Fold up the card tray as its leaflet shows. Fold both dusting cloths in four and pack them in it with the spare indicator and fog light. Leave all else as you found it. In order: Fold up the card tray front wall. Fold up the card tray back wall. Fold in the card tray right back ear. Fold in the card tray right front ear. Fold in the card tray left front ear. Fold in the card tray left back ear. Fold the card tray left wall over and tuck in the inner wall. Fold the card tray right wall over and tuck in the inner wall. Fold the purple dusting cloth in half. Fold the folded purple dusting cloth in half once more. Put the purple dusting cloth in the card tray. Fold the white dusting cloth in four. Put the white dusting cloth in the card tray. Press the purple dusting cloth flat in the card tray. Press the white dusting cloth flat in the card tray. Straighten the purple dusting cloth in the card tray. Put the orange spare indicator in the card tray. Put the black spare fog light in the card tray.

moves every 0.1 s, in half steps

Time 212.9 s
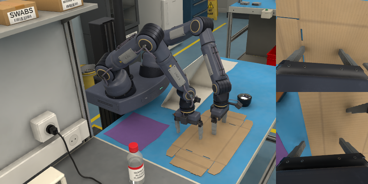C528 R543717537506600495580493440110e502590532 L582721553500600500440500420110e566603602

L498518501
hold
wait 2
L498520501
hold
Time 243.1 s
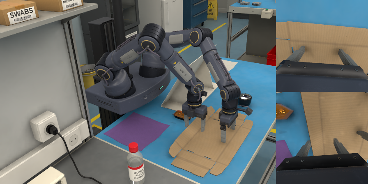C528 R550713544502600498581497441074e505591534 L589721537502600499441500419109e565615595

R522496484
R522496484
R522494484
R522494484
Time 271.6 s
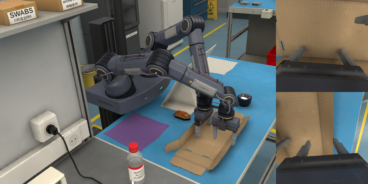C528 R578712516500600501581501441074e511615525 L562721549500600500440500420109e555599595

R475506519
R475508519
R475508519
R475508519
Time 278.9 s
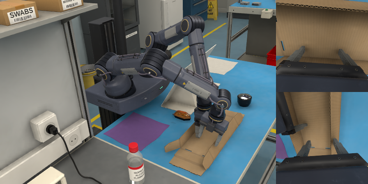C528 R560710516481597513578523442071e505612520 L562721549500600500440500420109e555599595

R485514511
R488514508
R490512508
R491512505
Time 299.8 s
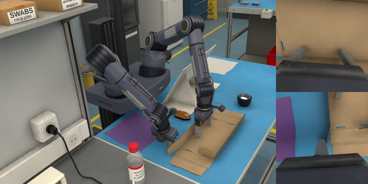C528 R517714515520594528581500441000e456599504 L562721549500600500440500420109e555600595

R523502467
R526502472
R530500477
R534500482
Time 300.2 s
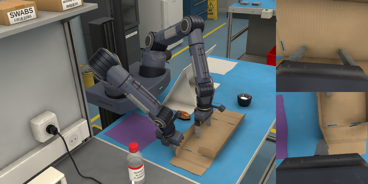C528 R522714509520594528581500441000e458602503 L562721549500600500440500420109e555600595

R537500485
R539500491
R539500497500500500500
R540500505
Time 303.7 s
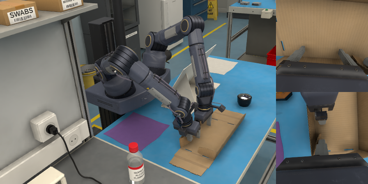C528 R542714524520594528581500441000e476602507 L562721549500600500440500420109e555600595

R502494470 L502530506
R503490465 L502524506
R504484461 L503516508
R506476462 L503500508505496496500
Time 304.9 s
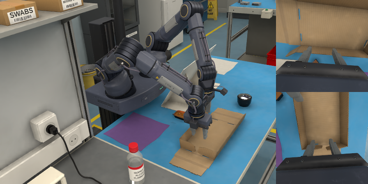C528 R551702515513598518581500441045e481596512 L565703557499600501442500419066e555585607

R518502523491500505514 L507486559506500506476
R518506523491500505500 L507494563507500508500
R518506523492500507514 L506496561506500511480
R518508523490500508500 L507496563508500510500
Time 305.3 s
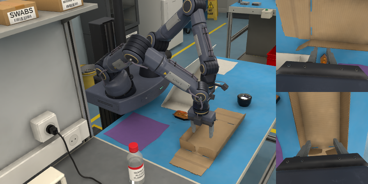C528 R555703520507599511581501441073e489595517 L566701571492600506442500419025e559581614

R519508525489500506513 L507494563507500508482
R517514526491500505500 L505496564507500508500
R517520524492500507510 L502500561508500510496
R516528522492500507500e539522516 L495506561508500510500
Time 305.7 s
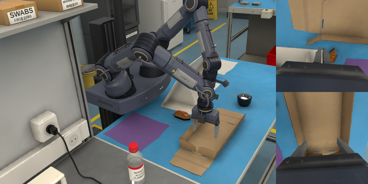C528 R559706524503600505581500441096e497596522 L567701582486599510442500419004e563580621

R513534521491500505504 L491512560508500510495
R508538516 L491522554507500508500
R506540511496500501500 L493532541504500507500
R504538505 L495540523504500505500
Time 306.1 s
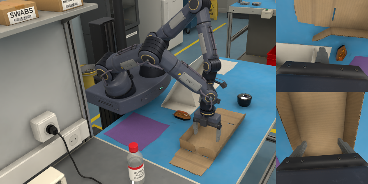C528 R561715528500600501581500441100e504601525 L566706594480597515442500419000e567581624

R501534502498500501500 L498542507
R498524501 L501532497
R497514503 L499518498
L498508501
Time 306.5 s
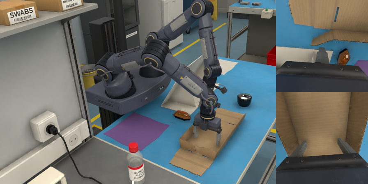C528 R561719528500600500581500441100e506604525 L566712594479596516441501419000e569586621

R498500501
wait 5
R497498503
hold
hold
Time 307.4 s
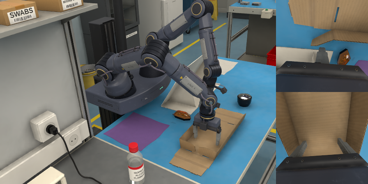C528 R561719528500600500581500441100e506604525 L566713594479597516441501419000e570587620

hold
R498502501
R499508503
R497512503
R497512503
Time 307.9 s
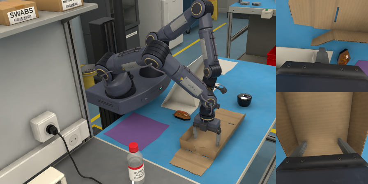C528 R561721528500600500581500441100e507605525 L566713594479597516441501419000e570587620

R496514501
R496518501
R494522502
R495524504
R495526504
hold
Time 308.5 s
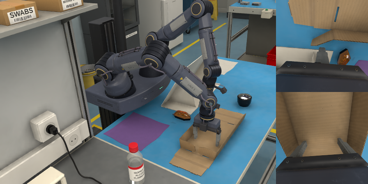C528 R561721528500600500581500441100e507606525 L566713594479597516441501419000e570587620

hold
R494524502
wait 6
L504500501
L508502499
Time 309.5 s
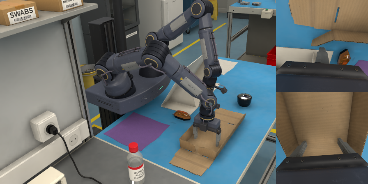C528 R561721528500600500581500441100e507606525 L567713594479597516441500419000e570587620

L515506501498500501500
L523508500497500499500
L532504502497500497500
L537500502496500495500
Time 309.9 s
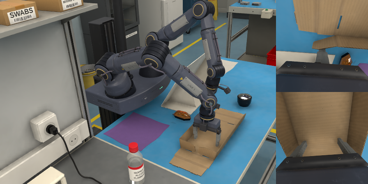C528 R561721528500600500581500441100e507606525 L572714594480597514441500419000e572588621

L540500499495500491500
L540500493492502490500
L537498485492502488500
L538498481492500488500
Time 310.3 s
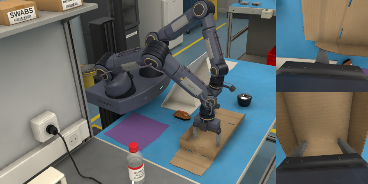C528 R561721528500600500581500441100e507606525 L580714593486599510441500419000e573588623

L533498472492498488500
L528500469492500488500
L519500464492500488500
L514498461492500488500
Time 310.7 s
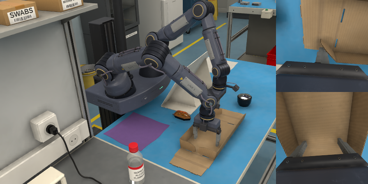C528 R561721528500600500581500441100e507606525 L586714585496600503441500419000e571588621

L507498459493500492500
L502498461496500493500
L495500461
L487500462
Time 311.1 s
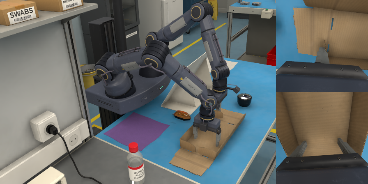C528 R561721528500600500581500441100e507606525 L586714577500600500441500419000e569589616

L481498464
L478498467
L475500470
L470500474
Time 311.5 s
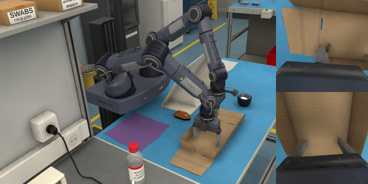C528 R561721528500600500581500441100e507606525 L581714570500600500441500419000e566590611

L466498482
L463500489
L464500493
L469500496
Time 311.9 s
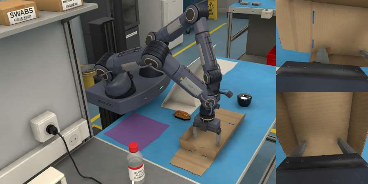C528 R561721528500600500581500441100e507606525 L574714567500600500441500419000e562589608

L478498499
L487500500e501498504
L494500500
hold
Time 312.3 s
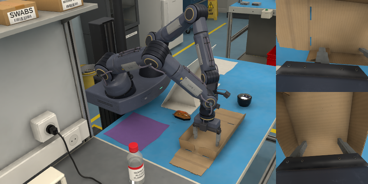C528 R561721528500600500581500441100e507606525 L572714567500600500441500419000e561589607

hold
hold
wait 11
L505498502
L512498504
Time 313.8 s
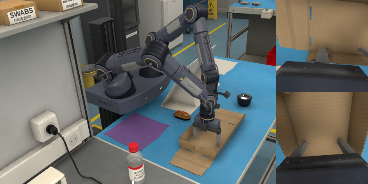C528 R561721528500600500581500441100e507606525 L572714567500600500441500419000e561589608

L526496508
L538494512
L548492516
L549490521
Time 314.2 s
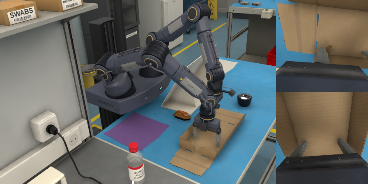C528 R561721528500600500581500441100e507606525 L578713569500600500441500419000e565589611

L551486525
L551482527
L551482519
L551480506
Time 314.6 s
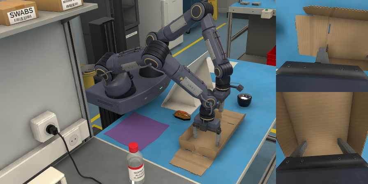C528 R561721528500600500581500441100e507606525 L590710575500600500441500419000e570589618

L553480495
L553482488
L552484486
L554484484
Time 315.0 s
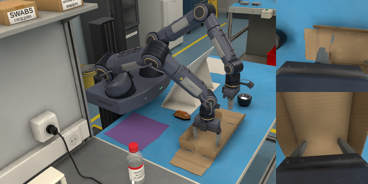C528 R561721528500600500581500441100e507606525 L602706573500600500441500419000e573592620

L552486480
L553490476
L550496472
L547500471
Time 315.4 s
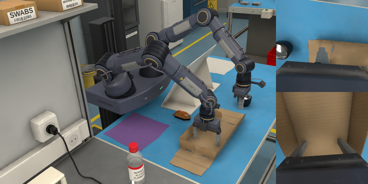C528 R561721528500600500581500441100e507606525 L613704568500600500441500419000e577598618

L542514473
L535530478
L519540487
L506540494
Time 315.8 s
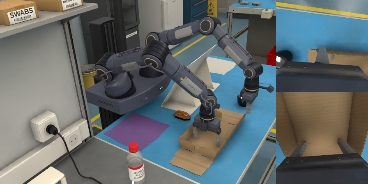C528 R561721528500600500581500441100e507606525 L620709563499600500441500419000e579608614

L499530498
L499520498
hold
hold
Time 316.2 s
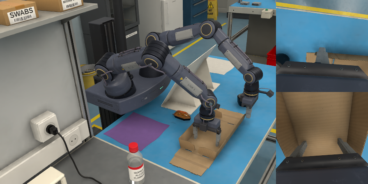C528 R561721528500600500581500441100e507606525 L621714563500600500441500419000e580611613

hold
L495500504
L491500505
L485500511
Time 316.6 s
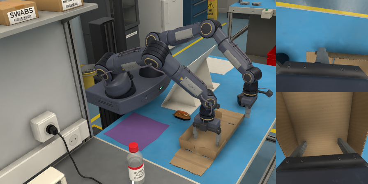C528 R561721528500600500581500441100e507606525 L620714563500600500441500419000e580610613

L480500515
L473500520
L469498521
L464500519
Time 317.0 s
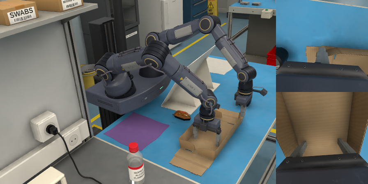C528 R561721528500600500581500441100e507606525 L614714567500600500441500419000e579605615

L462500513
L461498505
L460498501
L462498494500500500500
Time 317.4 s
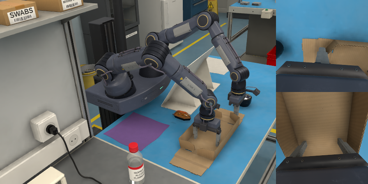C528 R561721528500600500581500441100e507606525 L606714568500600500441500419000e576600615

L463500489
L464500483
L467500477
L470500474
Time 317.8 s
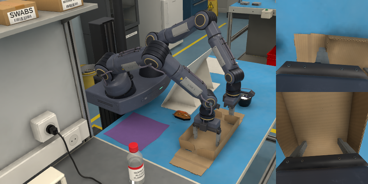C528 R561721528500600500581500441100e507606525 L599714564500600500441500419000e573599612

L473500471
L480498467
L483498463
L490498463
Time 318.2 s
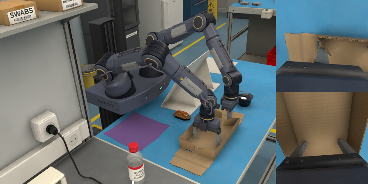C528 R561721528500600500581500441100e507606525 L595714558500600500441500419000e570600608

L496500463
L503500465
L505500471
L506498479
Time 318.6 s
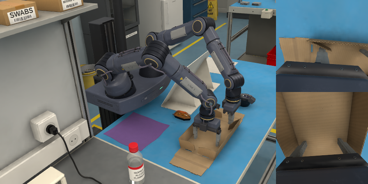C528 R561721528500600500581500441100e507606525 L596714551500600500441500419000e569604604

L504498488
hold
hold
L500500500
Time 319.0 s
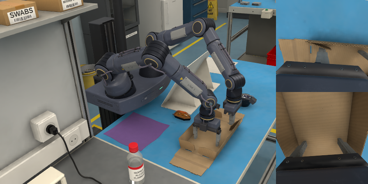C528 R561721528500600500581500441100e507606525 L596714550500600500441500419000e569605603

hold
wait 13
L500502500
hold
hold
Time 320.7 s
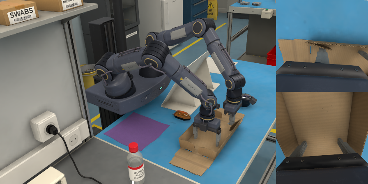C528 R561721528500600500581500441100e507606525 L596714549500600500441500419000e569605603

hold
L498498507
L498498513
L500496523
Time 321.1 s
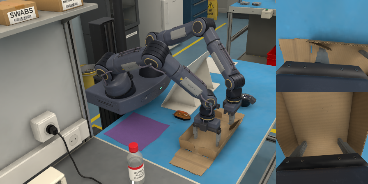C528 R561721528500600500581500441100e507606525 L596714550500600500441500419000e569604604

L499496534
L500494544
L500494551
L505492551
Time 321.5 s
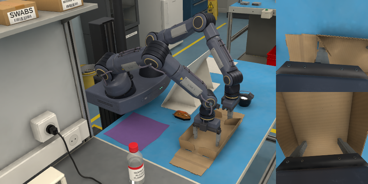C528 R561721528500600500581500441100e507606525 L596713559500600500441500419000e571599609

L509490550500500500510
L511490551500500500507
L511494551498500501517
L511498545
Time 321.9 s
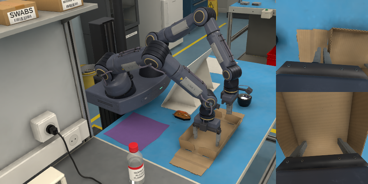C528 R561721528500600500581500441100e507606525 L598711570500600499441499419010e573594616

L510502543497500503522
L509506539497500503500
L509508539497500503540
L508508535497500503530
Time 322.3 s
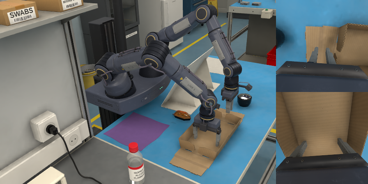C528 R561721528500600500581500441100e507606525 L601713578498600497441496419031e576593622

L510508535497500503531e520504535
L507514527
L505520520498500501510
L503526509
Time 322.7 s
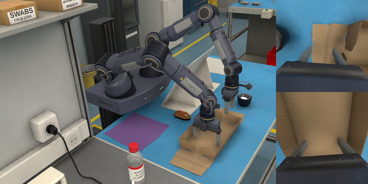C528 R561721528500600500581500441100e507606525 L602715584497600495441494419068e579595627

L501528504
L501524502
L500514500
L498506501
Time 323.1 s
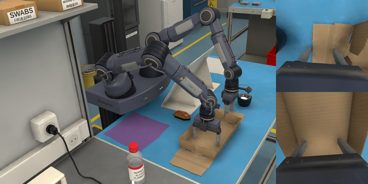C528 R561721528500600500581500441100e507606525 L603721585497600495441494419069e581598626

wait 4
L499500498
hold
hold
hold
L498502501
hold
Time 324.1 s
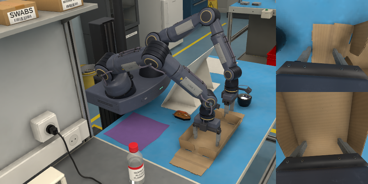C528 R561721528500600500581500441100e507606525 L603721585497600495441494419069e581598626

L498500501
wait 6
L497500497
L496500493
L492500490
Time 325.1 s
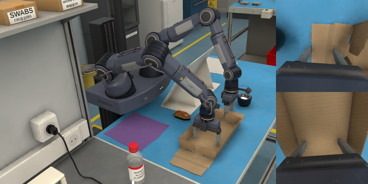C528 R561721528500600500581500441100e507606525 L602721584497600495441494419070e581598625

L493500492
L494502494
L493502492
hold
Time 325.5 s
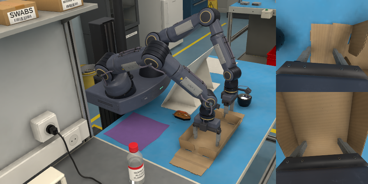C528 R561721528500600500581500441100e507606525 L602721584497600496441495419071e580598624

hold
L490502491
hold
hold
hold
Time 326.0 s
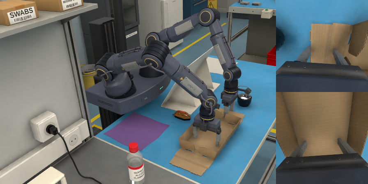C528 R561721528500600500581500441100e507606525 L602721584498600496441496419071e580598624

hold
L490500489
hold
L490498489
L490496489
L490492489
L489490487
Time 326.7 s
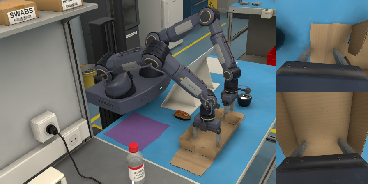C528 R561721528500600500581500441100e507606525 L602720584498600496441496419072e580598624

L489490487
L489490487
L489488485
L489488485
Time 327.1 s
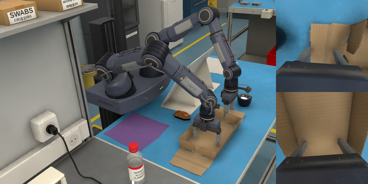C528 R561721528500600500581500441100e507606525 L602718583498600496441496419072e579596624

L489488485
L489488485
L487488486
L486488484
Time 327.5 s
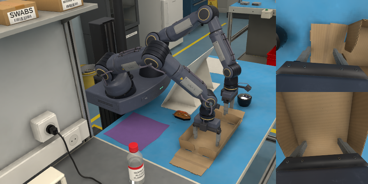C528 R561721528500600500581500441100e507606525 L602716583498600496441496419072e578595624

L487488486
L489490485
L489494487
hold
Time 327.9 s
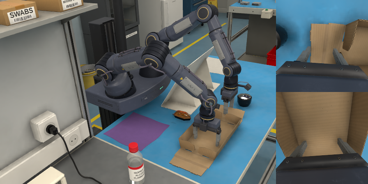C528 R561721528500600500581500441100e507606525 L601714582498600496441496419072e577594625

hold
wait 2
L490498489
L489496487
L489496485
